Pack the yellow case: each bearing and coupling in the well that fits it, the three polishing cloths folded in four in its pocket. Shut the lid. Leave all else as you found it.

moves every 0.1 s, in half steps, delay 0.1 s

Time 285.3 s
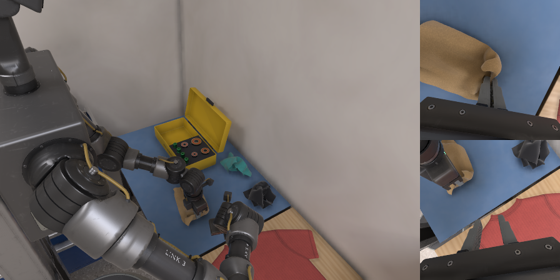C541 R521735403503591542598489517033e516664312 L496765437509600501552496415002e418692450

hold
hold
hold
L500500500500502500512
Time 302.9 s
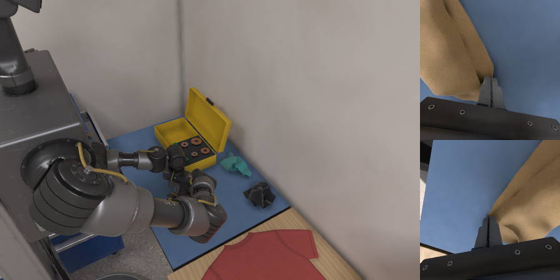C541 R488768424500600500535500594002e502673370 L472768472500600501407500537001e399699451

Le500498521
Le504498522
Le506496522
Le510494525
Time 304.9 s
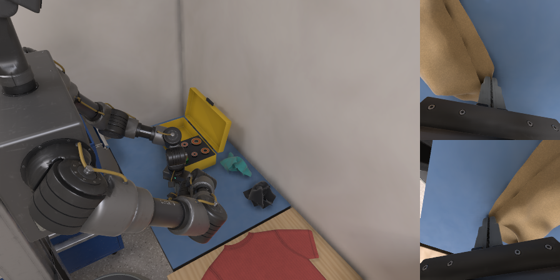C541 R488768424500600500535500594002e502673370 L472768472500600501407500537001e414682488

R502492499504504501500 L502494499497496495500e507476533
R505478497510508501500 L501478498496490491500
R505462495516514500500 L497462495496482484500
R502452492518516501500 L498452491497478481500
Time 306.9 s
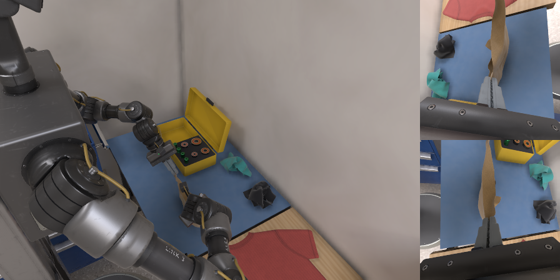C541 R496725415498580560575462553002e514666310 L473725461554580474417544465001e379681504

R513438485524512511500 L498438483474484491500
R510440486522510510500 L498440483475486491500
R510444488520510510500 L500444485477488492500
R509452490518508509500 L499454489479490492500
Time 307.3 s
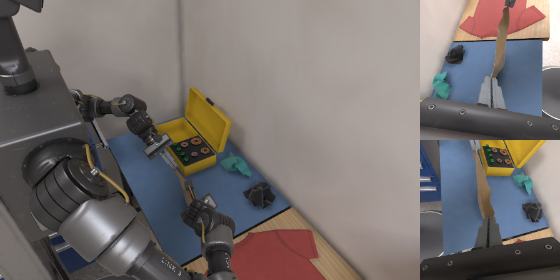C541 R498713412498570572582460541002e512662299 L473713458562571467425542449001e375680505

R508462492515506506500 L500462492483490493500
R506470493511506505500 L500470492487492494500
R503482497507504504500 L500480494
R501492498 L501492498496498499500
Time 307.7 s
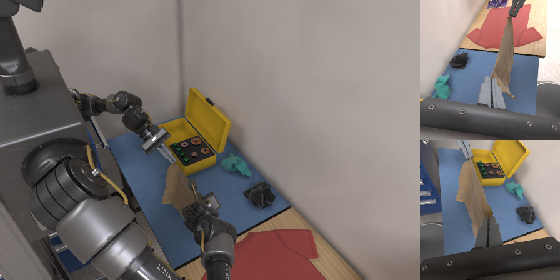C541 R500705411499562578586461533002e511659293 L473705456567565463430539440001e373680505

hold
hold
hold
hold
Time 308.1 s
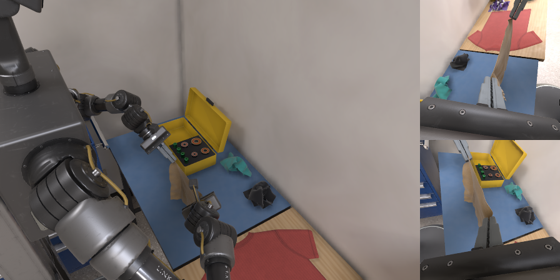C541 R500705411498562579586461533002e511659293 L473705456567564463430538440001e373680505

hold
hold
hold
hold
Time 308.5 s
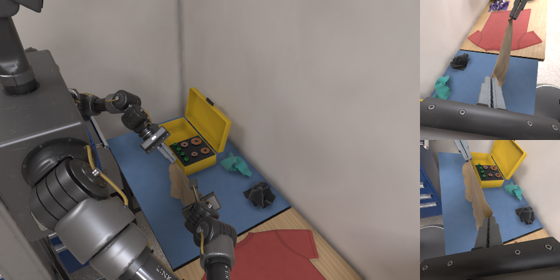C541 R500705411498562579586461533002e511659293 L473705456567564463430538440001e372680505

hold
hold
hold
hold
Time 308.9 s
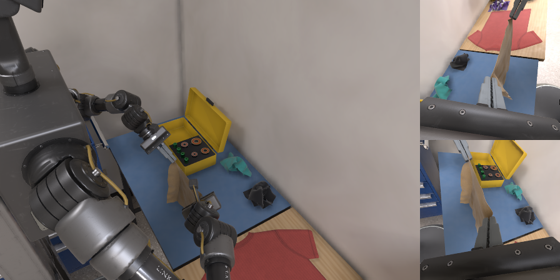C541 R500705411498562579586461533002e511659293 L473705456567564463430538440001e373680505

hold
hold
hold
hold
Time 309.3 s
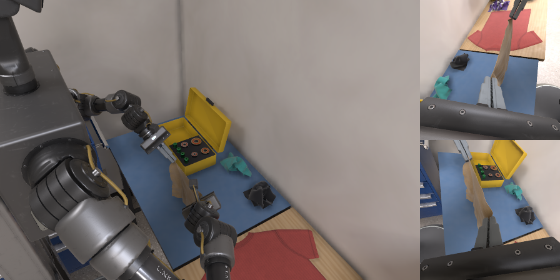C541 R500705411498562579586461533002e511659293 L473705456567564463430538440001e373680505

hold
hold
hold
hold
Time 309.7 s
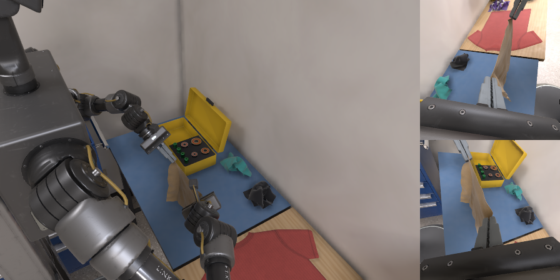C541 R500705411498562579586461533002e511659293 L473705456567564463430538440001e373680505

hold
hold
hold
hold
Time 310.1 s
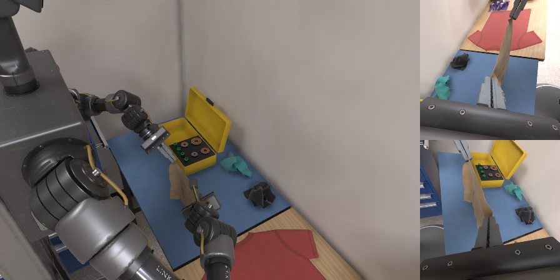C541 R500705411498562579586461533002e511659293 L473705456567564463430538440001e373680505

hold
hold
hold
hold
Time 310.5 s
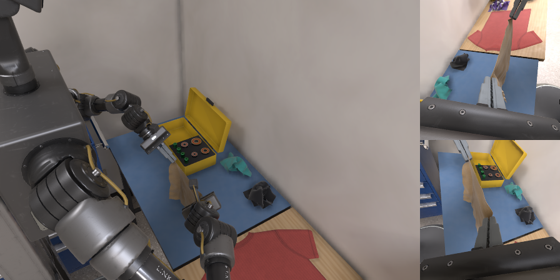C541 R500705411498562579586461533002e511659293 L473705456567564463430538440001e373680505

hold
hold
hold
hold
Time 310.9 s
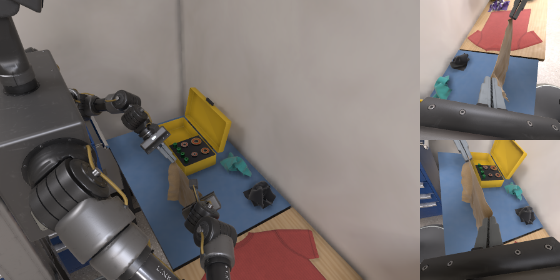C541 R500705411498562579586461533002e511659293 L473705456567564463430538440001e373680505

hold
hold
hold
hold
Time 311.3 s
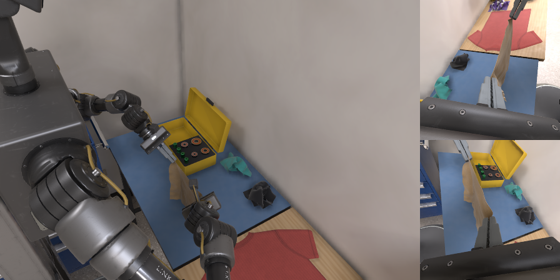C541 R500705411498562579586461533002e511659293 L473705456567564463430538440001e373680505

hold
R500504500 L500502500506506500500
R502508501498500501500 L500506500513512497500
R502510501495500503500 L501510502519518497500
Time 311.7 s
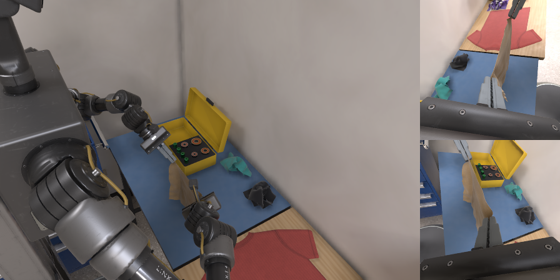C541 R500706411498562578586461533002e511660293 L473705456566565463428541444001e374680506

R502510501493498502500 L501512502521522498500
R502512501493498502500 L501512502523522500500
R504514501494498500500 L501512502523522500500
R508516502494500500500e511496513 L507516504521520500500
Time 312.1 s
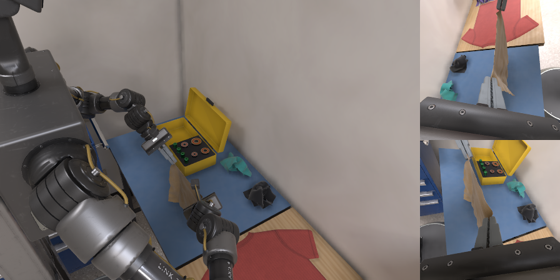C541 R500708411496565576586464535002e512659295 L473708456562570464422548460001e377679507

R511520505494500500500 L511522507518518501500
R520530512496500501500 L520530512513510506500
R528540518496500501500 L528538518510504509500
R534544520494500500500 L534544520508500510500
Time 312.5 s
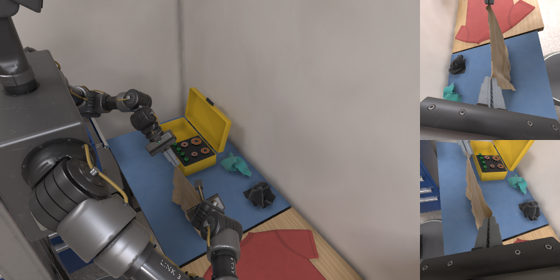C541 R503713413496568573586465537002e514660298 L476713458556575466417550474001e383678508

R538542521494500500500 L535544522505498512500
R536542520492500500500 L535542522505496512500
R536542520492500500500 L535540522503494511500
R537538523492500500500 L535538522504494509500
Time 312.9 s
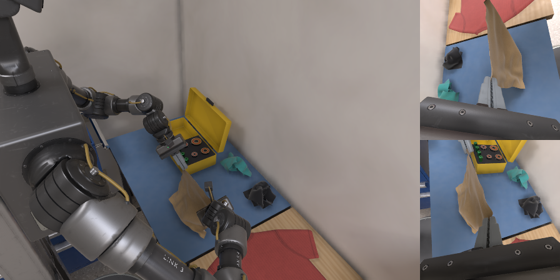C541 R511723418496572570586468539002e515663307 L485723463550581470414544474001e393678505

R538538521490500499500 L535540522503494511500
R535540522490500499500 L537540523501492511500
R538540521490500497500 L537538523501490511500
R538538521490500497500 L537536523499490510500
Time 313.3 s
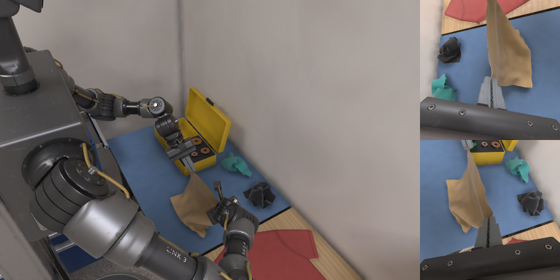C541 R518730422496576565586470541002e516664314 L491730467546584472412538471001e399678503

R536534520492502500500 L535534522499488510500
R532532519492502500500 L532532519498488508500
R527528516492500500500 L527526516498490508500
R523520513494500498500 L521520514500492506500
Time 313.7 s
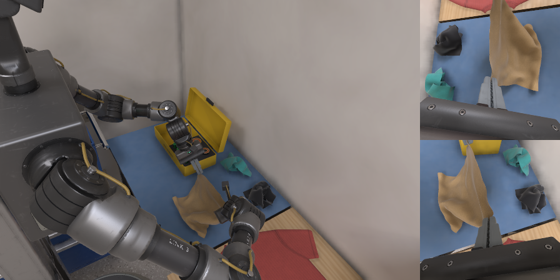C541 R526738426496580560586472542002e518665325 L499738472542587475413531463001e409677500

R516514509496500499500 L516514509501494504500
R507508504 L507510504
R501502502
hold
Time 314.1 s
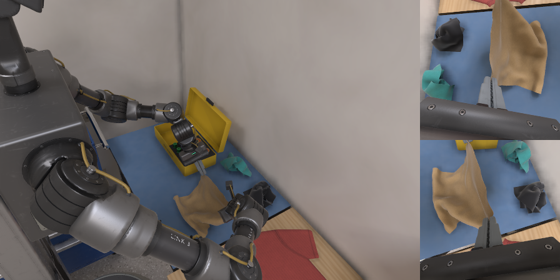C541 R528740427496581559586472543002e518666328 L501740473541588476413530460001e411677499

L500498500
hold
hold
L500500500
R501496498 L500496500
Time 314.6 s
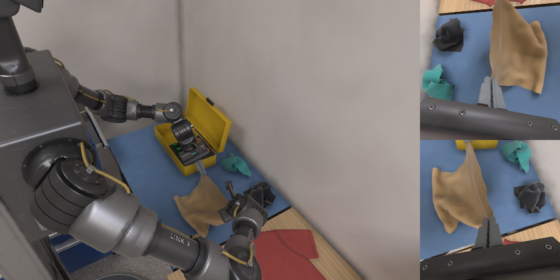C541 R528740428497581559586472543002e518666328 L501740473541588476413530460001e411676499

R502480499502500501500 L502480501496500499500
R506458500506500500500 L506458502495500495500
R508440500512500501500 L508440502496500493500
R509432498512500501500 L506432500496500493500
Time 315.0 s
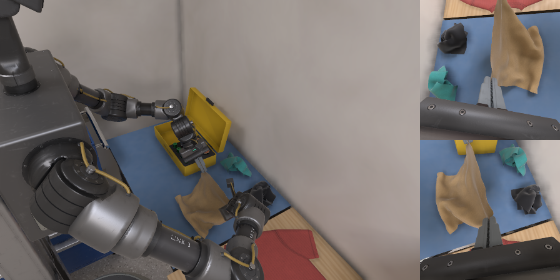C541 R529734427497579561586471542002e519664326 L502734473543587475414531460001e411676500

R509428496512500501500e515472469 L504428499494500492500
R507428498511500499500e516470471 L502428499494500492500
R501432498508500500500 L500432500494500492500
R498432499506500502500 L498434499494502492500
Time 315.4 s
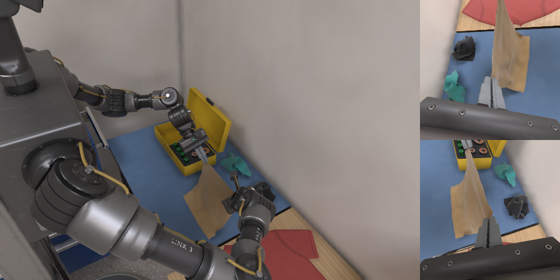C541 R530718427497573568586468539002e522658319 L503718473549582472416535458001e410672505

R497440497504500501500 L498440499496502493500e495472532
R497448497504500499500 L498446499495500495500e496464536
R499458498504500499500 L496458499497500495500e495468532
R499468498 L496468499497500497500e496478522
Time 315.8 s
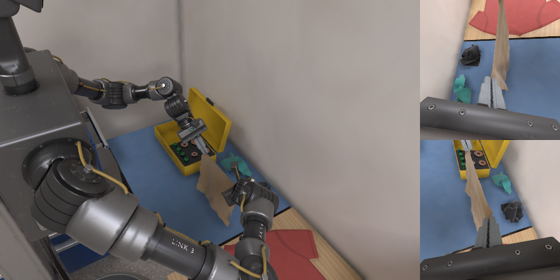C541 R530707426497571570586467538002e524654316 L502707473553579469418538457001e409666511

R498482499 L499484498e499488512
L500494500
L500500500
hold
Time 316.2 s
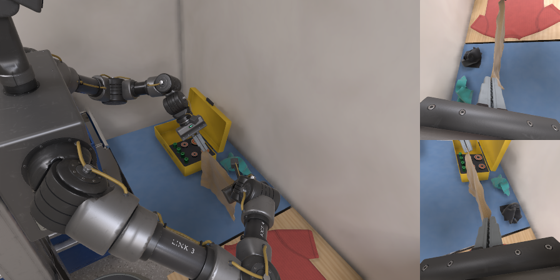C541 R530705426497571570586467538002e525653316 L502705473553579468418538457001e409665512

hold
hold
hold
hold
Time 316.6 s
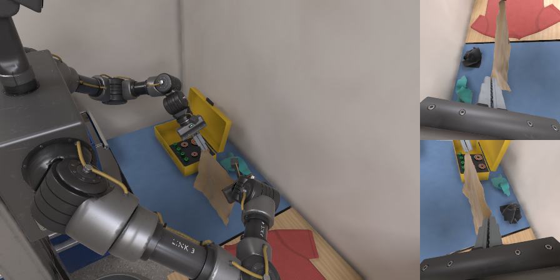C541 R530705426497571570586467538002e525653316 L502705473553579468418538457001e409665512

hold
hold
hold
hold
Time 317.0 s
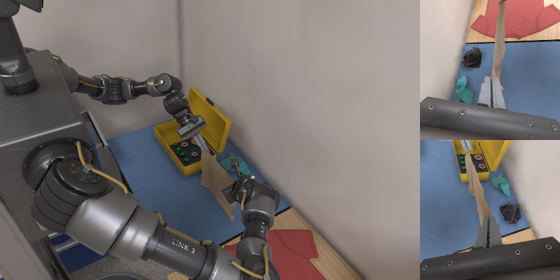C541 R530705426496571570586467538002e525653316 L502705473553579468418538457001e409665512

hold
hold
hold
hold
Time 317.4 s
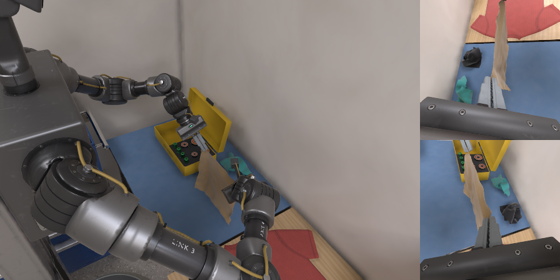C541 R530705426496571570586467538002e525653316 L502705473553579468418538457001e409665512

hold
hold
hold
hold
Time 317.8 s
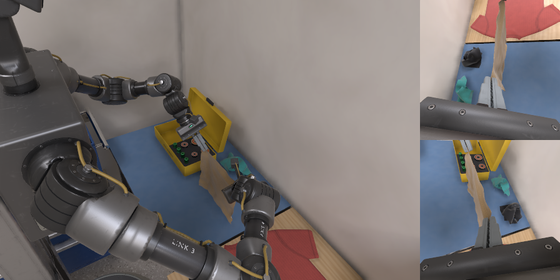C541 R530705426496571570586467538002e525653316 L502705473553579468418538457001e409665512

hold
hold
hold
hold
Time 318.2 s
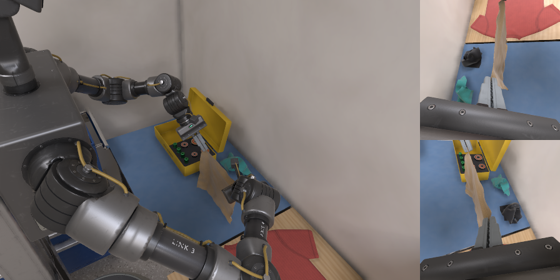C541 R530705426496571570586467538002e525653316 L502705473553579468418538457001e409665512

hold
hold
hold
hold
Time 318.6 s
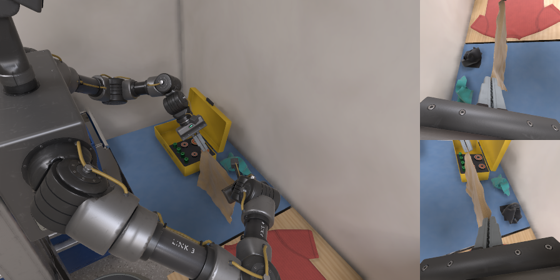C541 R530705426497571570586467538002e525653316 L502705473553579468418538457001e409665512

hold
hold
hold
hold
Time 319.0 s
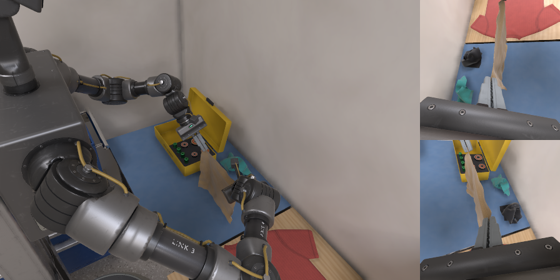C541 R530705426496571570586467538002e525653316 L502705473553579468418538457001e409665512

hold
hold
hold
hold
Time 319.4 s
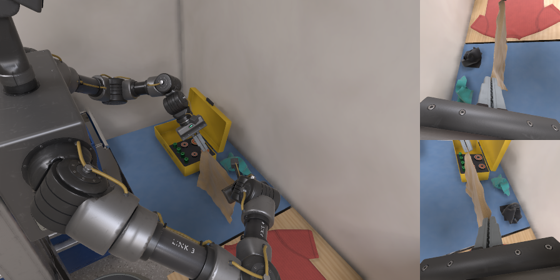C541 R530705426496571570586467538002e525653316 L502705473553579468418538457001e409665512

R498502499 L498502499
R489510493502500501500 L490510491502504499500
R481520485 L481520485504506495500
R471528476502500501500 L471528477504508493500
R464528471504500501500 L464530473504508493500
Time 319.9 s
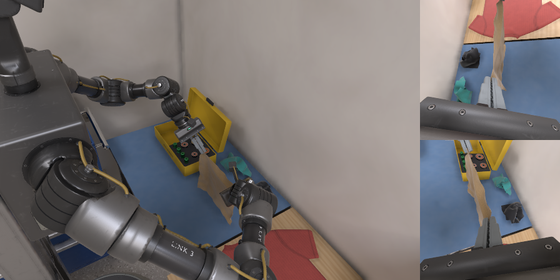C541 R527708425496570571586467538002e523654314 L500708471554578468418540460001e407666512

R458526472 L458526472504508495500
R456524473 L456524471501506496500
R456526473 L456524473
R457528476498500499500 L457528474
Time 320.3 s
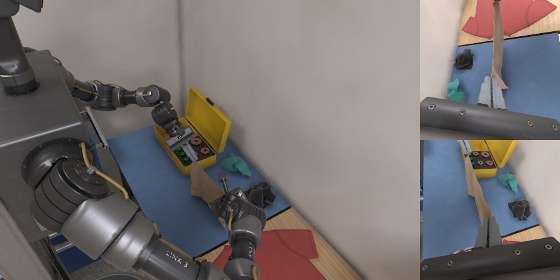C541 R519713419496569572587466537002e519658307 L492713465555577467417544465001e399672511

R459532476 L459532476
R459534476496500499500 L460536479501498502500
R461538475 L461536477501498504500
R463538477496500501500 L461538477501498504500
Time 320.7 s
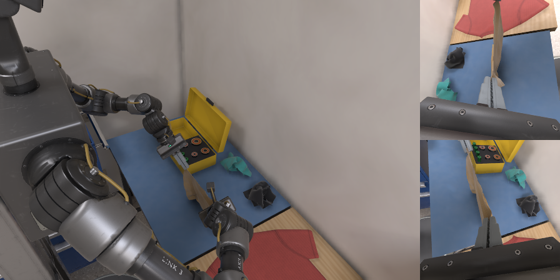C541 R510721413497571570586467538002e513662302 L482721459554578468417543464001e389677508

R463538477496500501500 L463538477501498504500
R462538479494498500500 L462540479501496504500
R463540477494500498500 L462538479499496504500
R462540479494500498500 L463540477498496506500
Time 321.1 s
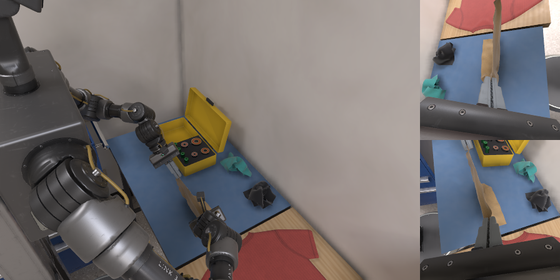C541 R503728409496573568586468539002e510665300 L476728455552579469417541463001e384680505

R463540477494500500500 L463538477500496506500
R466536480494500500500 L464538480500496506500
R470534481494500500500e487510494 L468534481500496506500
R473528484e489508495 L475530487501496504500
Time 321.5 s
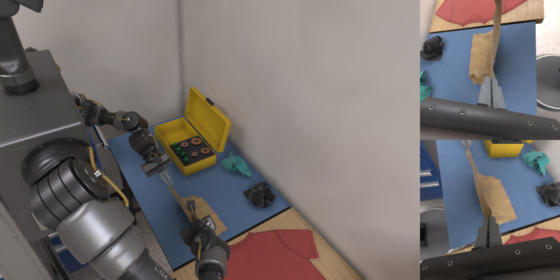C541 R495736404496576564586470541002e505669298 L467736450550582470416536460001e376684500

R480522488496500499500 L480522488501498504500
R484518489 L484518491501498504500
R491510493 L491508493
R497504497 L497504497
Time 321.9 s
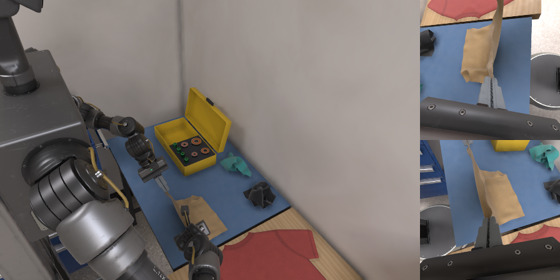C541 R492740402496577563586470541002e504670297 L464740449548583472416535459001e374685499

hold
hold
hold
R508504510498500501500 L506506508497500503500
R517512519495500503500 L512512516496498505500
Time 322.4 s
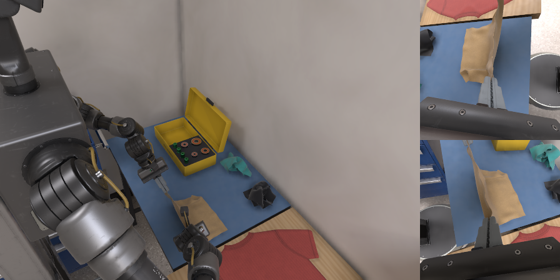C541 R492740402496578563586470541002e503671297 L464740449548583471416535459001e374685498

R526518528493498504500 L521518522496498507500
R529522531490498506500 L524522525495498509500
R531526529490498506500 L526526526495498509500
R530528525492498506500 L529528524495496509500
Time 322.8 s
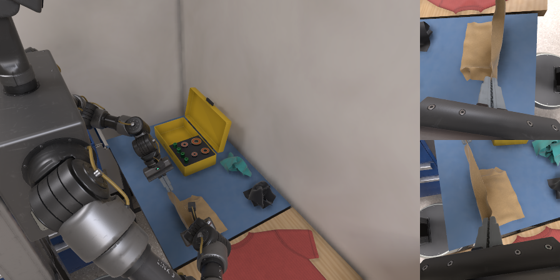C541 R498745409493581558587476544002e507672307 L469745454543585469415528456001e380685499

R530532521492498506500 L530530521495496509500
R530532519492498506500 L532532519495498509500
R533534517492498506500 L530534519495498509500
R532532519492498506500 L532532519495498509500
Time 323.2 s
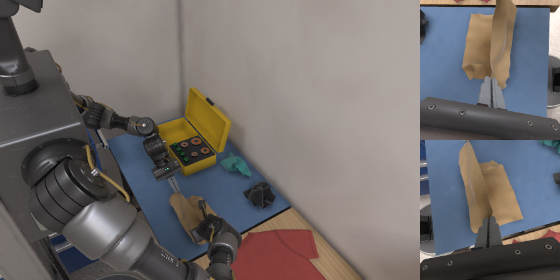C541 R503751412489583554587482546002e509673314 L475751457539586467414522454001e387685499

R534530520492498506500 L534532520495496509500
R532530519490498506500 L532530519495496509500
R534530520490496506500 L534528520497496512500
R535528522490496506500 L535526522497496512500
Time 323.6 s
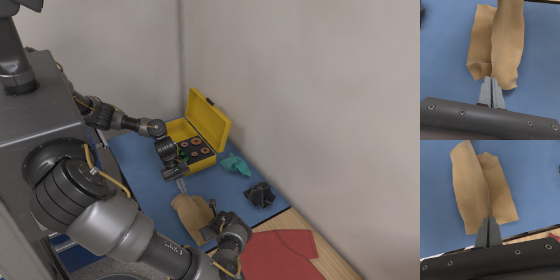C541 R510757417484586549587488549002e511673324 L481757461535587465414515451001e396684497

R538524521490498506500 L536524520497496512500
R536520520490498506500 L533522522495498511500
R530516519493498504500 L530518519497498510500
R527514516493500502500 L526514518498498508500
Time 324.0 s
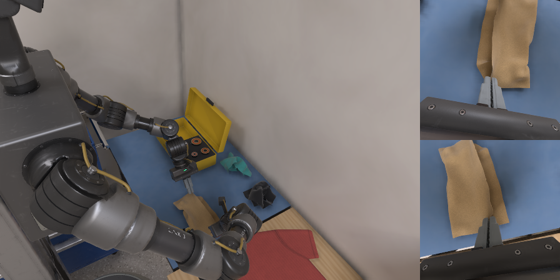C541 R518762421479588543586496551002e513671341 L489763466528588463414506449001e412680494

R522512512493500502500 L522510512498498508500
R516508509 L518506509498498506500
R509502507 L509504505
R504502501498500499500
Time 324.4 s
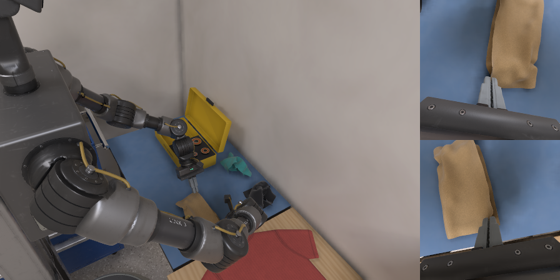C541 R521764423478589540586498551002e513670349 L493764468525589462415502448001e420677491

hold
hold
hold
R500500500
hold
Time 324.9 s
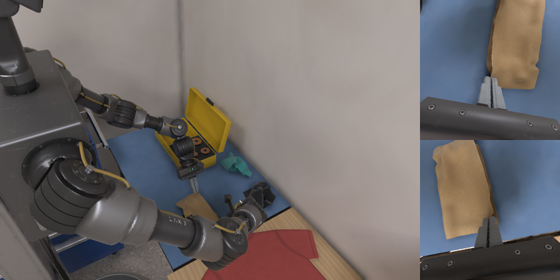C541 R521764423478589539586498551002e513670349 L493764468525589462415502448001e420677491

Le505488514
Le508478523
Le511472528
Le512474524
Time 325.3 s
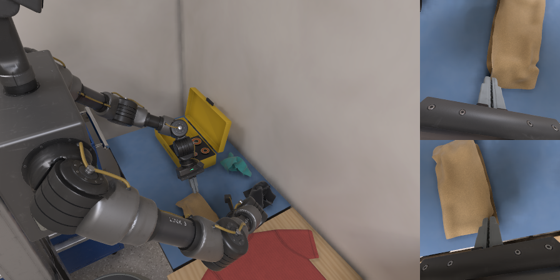C541 R521764423478589539586498551002e513670349 L493764468525589462415502448001e421674495

Le513474522
Le514472518
Le516470519
Le516470517
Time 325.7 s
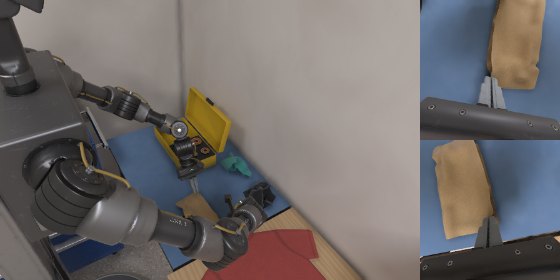C541 R521764423478589539586498551002e513670349 L493764468525589462415502448001e424668499

Le517472515
Le517472513
hold
hold
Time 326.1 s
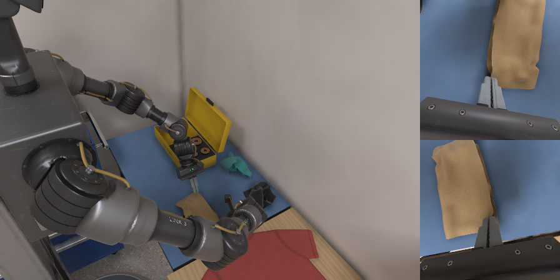C541 R521764423478589539586498551002e513670349 L493764468525589462415502448001e427663502

hold
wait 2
R502500501500500500509 L502500501500500500510
R502500501500500500518 L501500502500500500518
R501500502 L504500501
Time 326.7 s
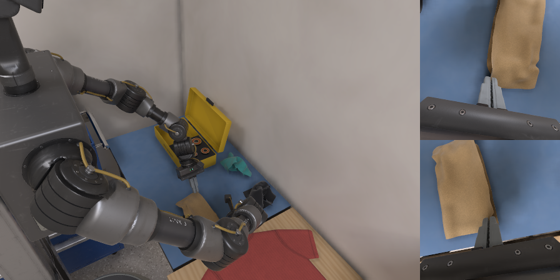C541 R522764424478589539586498551002e513670349 L493764468525589462415502448003e427663502

R502496501500500500523 L503496503500498500515e503492503
R504476499 L500480506498490501500
R505458495500500500505 L494462513495480505505
R499450498 L487456515490472508500
